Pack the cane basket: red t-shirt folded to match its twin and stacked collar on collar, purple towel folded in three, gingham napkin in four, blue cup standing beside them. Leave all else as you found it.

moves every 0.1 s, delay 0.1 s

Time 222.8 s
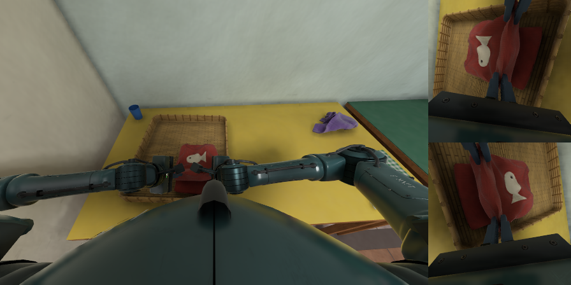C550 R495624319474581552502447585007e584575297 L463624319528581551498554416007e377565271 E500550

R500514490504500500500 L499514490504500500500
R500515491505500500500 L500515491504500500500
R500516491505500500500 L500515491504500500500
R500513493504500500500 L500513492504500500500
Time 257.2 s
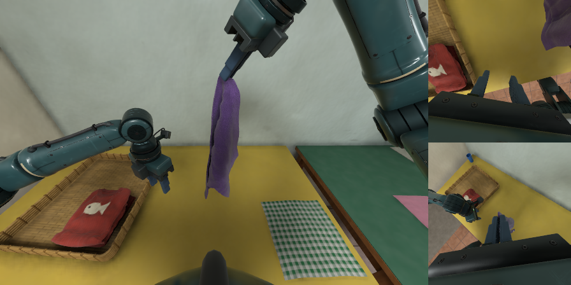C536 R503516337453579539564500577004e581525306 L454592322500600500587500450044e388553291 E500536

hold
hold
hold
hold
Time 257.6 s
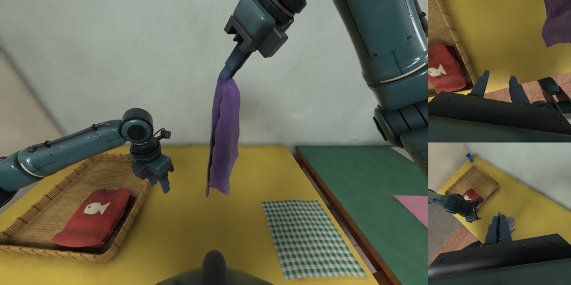C536 R503516337453579539564500577004e581525306 L454592322500600500587500450044e388553291 E500536

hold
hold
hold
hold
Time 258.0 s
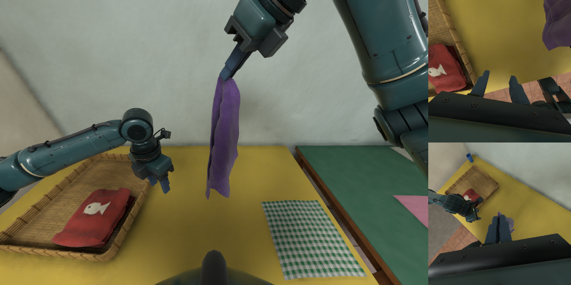C536 R503516337453579539564500577004e581525306 L454592322500600500587500450044e388553291 E500536

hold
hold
L501498503503505496500
L501497506507510493500
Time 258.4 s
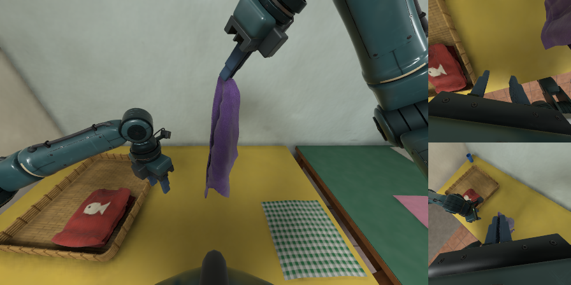C536 R503516337453579539564500577004e581525306 L454591323502600502585499448044e388553290 E500536

L501497506509511492500
L501497506508511492503
L501496507508512491500
L501496507508512491500
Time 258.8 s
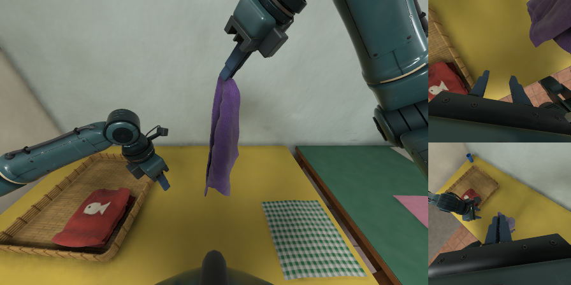C536 R503516337453579539564500577004e581525306 L455590326516598513575497434047e382554284 E500536

L502496506509511492500
L502496506509511492500
L502496506508511491500
L502496505508511491500
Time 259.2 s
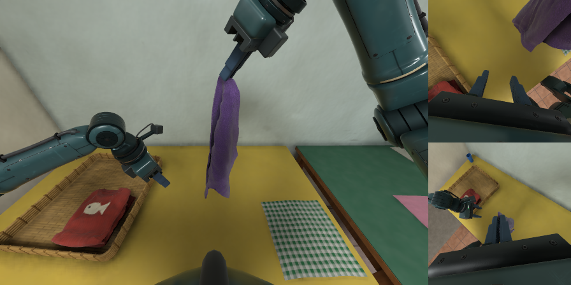C536 R503516337453579539564500577004e581525306 L455588328528594520564497423047e379554280 E500536

L502496505508512492503
L502496505508512491500
L502495505506511490500
L502495504504511488500
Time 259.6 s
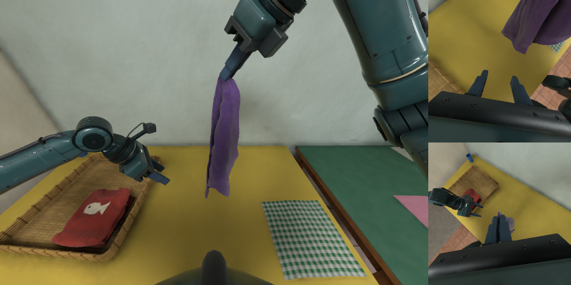C536 R503516337453579539564500577004e581525306 L456587330546585524548499412050e374555272 E500536

L502495504503511488500e494498489
L502495504503511488500e495500490
L502495504503511488500
L502496504503511488500
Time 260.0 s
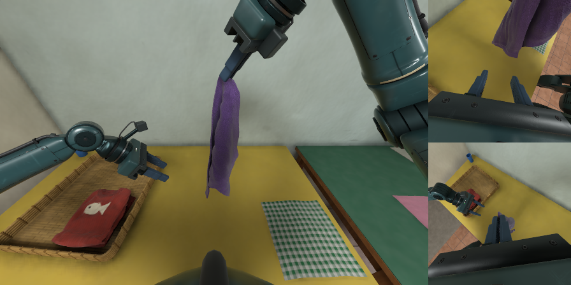C536 R503517337453579539564500577004e582525306 L457585332564574519532496405050e372557268 E500536

L502495504504512487500
L502495503504512487500
L501494503504511488500
L501494503503511488500
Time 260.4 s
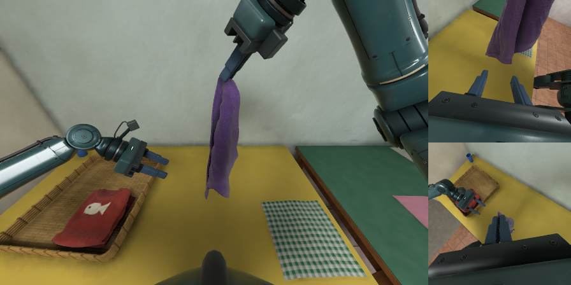C536 R503517337453579539564500577004e582525306 L458583334579560510515497401050e372560267 E500536

L501494503503511488500
L501495503503511489500
L500497501502507493500
L500499500
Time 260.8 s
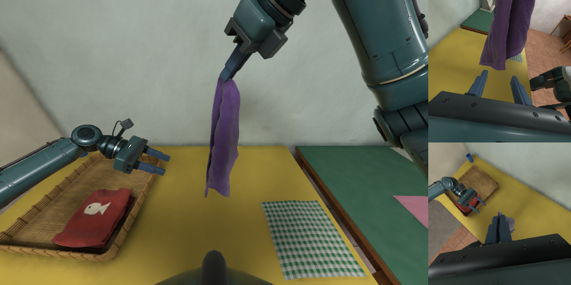C536 R503517337453579539564500577004e582525306 L458581335588547500500500400050e375565269 E500536

hold
hold
hold
hold
hold
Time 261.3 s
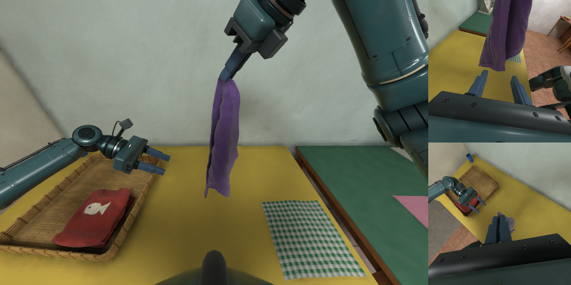C536 R503517337453579539564500577004e582525306 L458581335588547500500500400050e375565269 E500536

hold
hold
hold
hold
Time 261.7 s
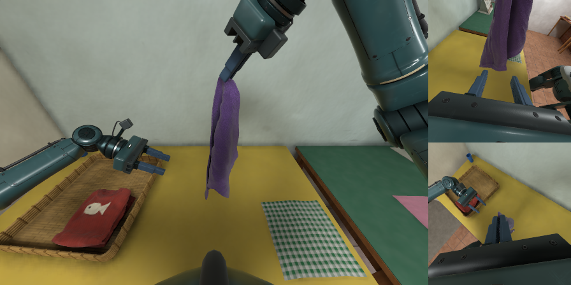C536 R503517337453579539564500577004e582525306 L458581335588547500500500400050e375565269 E500536

hold
hold
hold
hold
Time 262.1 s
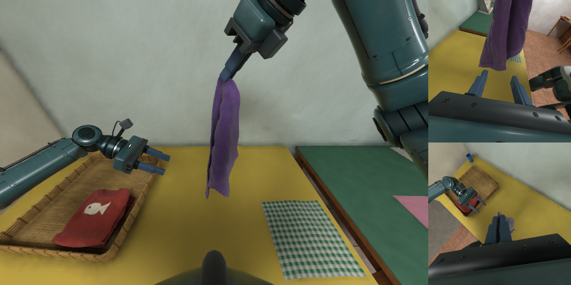C536 R503517337453579539564500577004e582525306 L458581335588547500500500400050e375565269 E500536

hold
hold
hold
L512500491500500494500
L524500482500500488497
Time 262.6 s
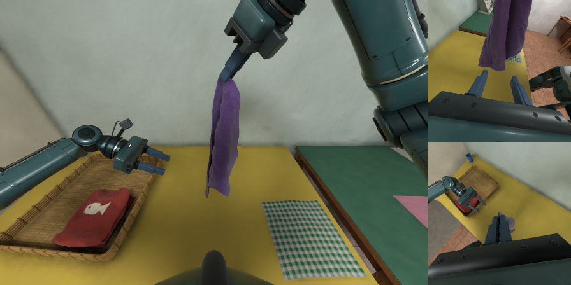C536 R503517337453579539564500577004e582525306 L460580333590544500500500400050e375566268 E500536

L528500478500500486500e499511489
L528499479500500486500
L528500479500500486500
L528500479500500485500
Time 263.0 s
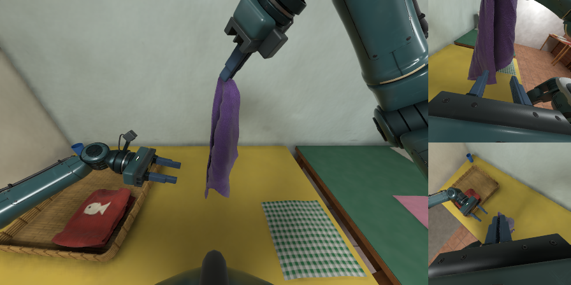C536 R503516337453579539564500577004e582525306 L471580325596528500500500400047e375569265 E500536

L527499479500500486500
L525499481500500487500
L516499488500500491500
hold
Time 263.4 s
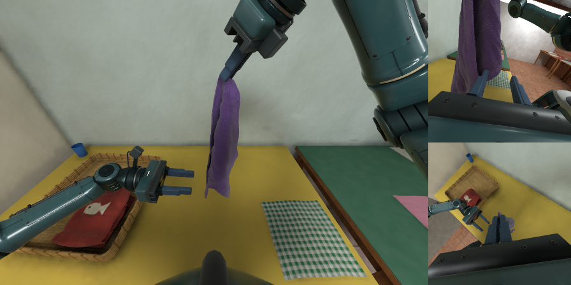C536 R503516337453579539564500577004e581525306 L482581317600508500500500400047e378578261 E500536

hold
hold
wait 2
R500500500502495498500 L496500502499500501500
R500500500505491496500 L493499505
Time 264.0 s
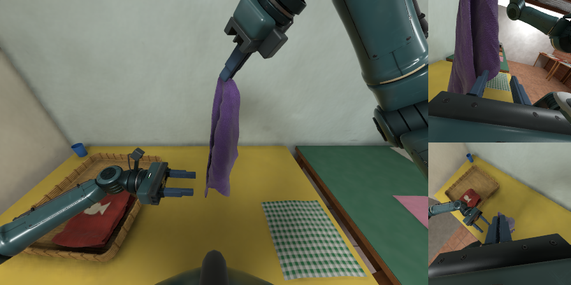C536 R503516337453579539563500577004e581525306 L482581317600507500500500400047e378580260 E500536

R500500500506489495500 L491499506500500501500
R500500500506489495500 L491499506
R500500500506490495500 L492499506500500501500
R500500500506490495500 L492499507e497493502
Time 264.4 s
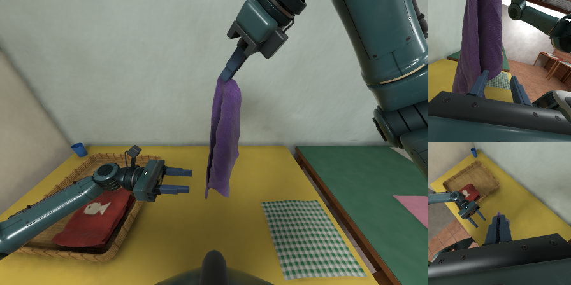C536 R503516337453579538550489586004e582525306 L479580319600508500500500400047e378578260 E500536

R500499500506490494500 L492499506500500501500e497493502
R500500500506489494500 L491499505500500501500
R500500500506489495500 L491499506500500501500
R500500500505490495500 L491499507500500501500
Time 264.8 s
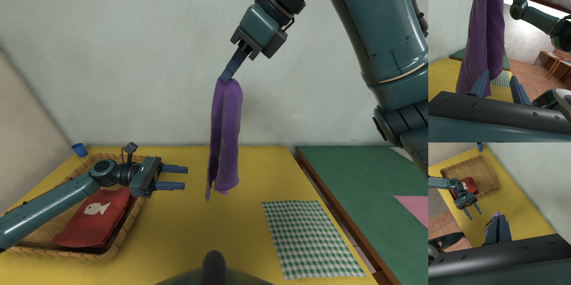C536 R503517337454580538537479590004e581525306 L475580321600510500500500400047e377577261 E500536

R500499500506490495500 L492499506500500501500
R499500500506489495500 L492499506500500501500
R500500500506490495500 L492499506500500501500
R500500500506490495500 L492499506500500501500
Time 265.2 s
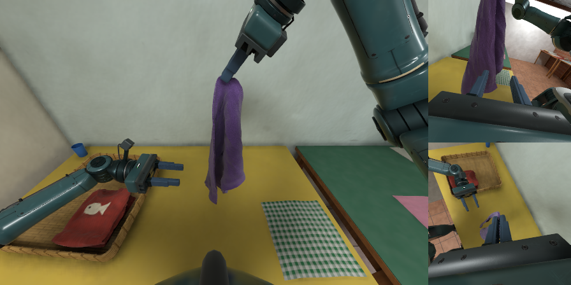C536 R503517337454580537519468593004e581525306 L471579324599511500500500400047e377575261 E500536

R500499500506490495500 L491499506500500501500
R500500500506489495500 L491499506500500501500
R500500500506489494500 L492499506500500501500
R500500500506490494500 L492499506500500501500
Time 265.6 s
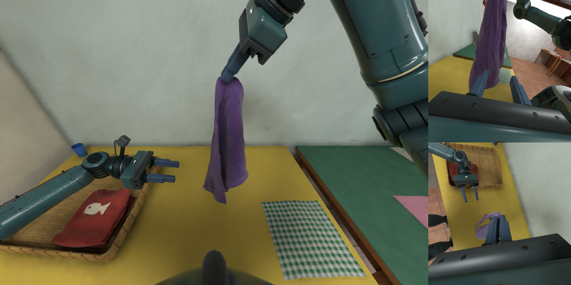C536 R503517337454580537502459591004e581525306 L467579327599513500500500400047e376575262 E500536

R500499500506490495500 L492499506500500501500
R500500500506490495500 L492499506500500501500
R500500500505489495500 L495499506500500501500
R500500499506489495500 L498499506500500501500
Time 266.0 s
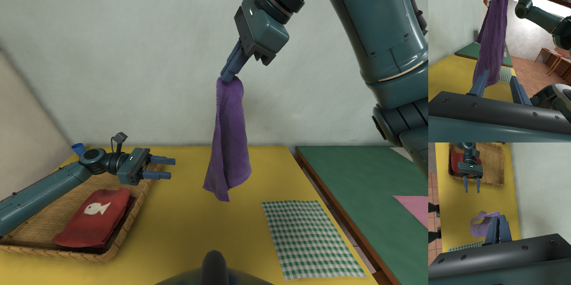C536 R503517337455581538485452586004e581524306 L464578330599514500500500400047e376574263 E500536

R500500499506490495500 L499499506500500501500
R501500500506490495500 L500498506500500501500
R500500500506489495500 L500498506500500501500
R500499500506489495500 L499499506500500501500
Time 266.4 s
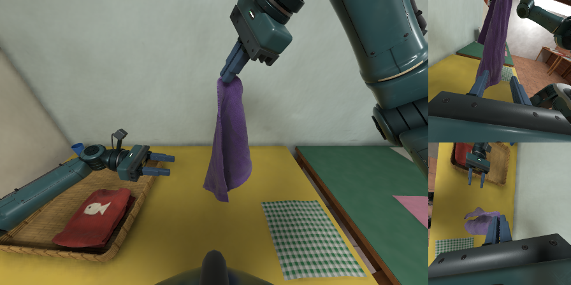C536 R503517337455581537469446578004e581524306 L464577332599515500500500400047e377574265 E500536

R500500500506489495500 L499499505500500501500
R500500500506490495500 L500499505500500501500
R500500500506490495500 L500499506500500501500
R500499500506490495500e503497498 L499499506500499501500
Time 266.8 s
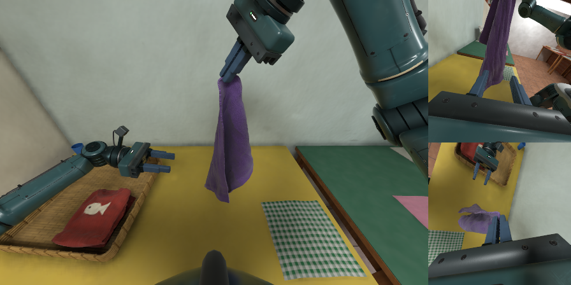C536 R503517337455581537453443568004e581524306 L463577335599517500500500400047e378574267 E500536

R500500500506489495500 L499498506500499501500
R500500500506489495500 L499498506500500502500
R500500500506489495500 L500499506
R500500500506490495500 L500499506
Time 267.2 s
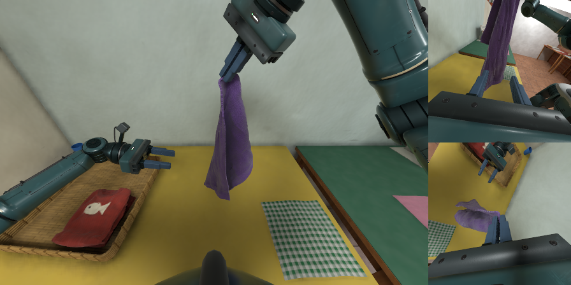C536 R503516337455581537439441554004e581523306 L463576337598519500501500400047e379573269 E500536

R500500500506490495500 L500498505500500501500
R500500500506489495500 L499498506
R500499500506489495500 L499499506
R500499500506490495500 L499499506500500501500e501496505
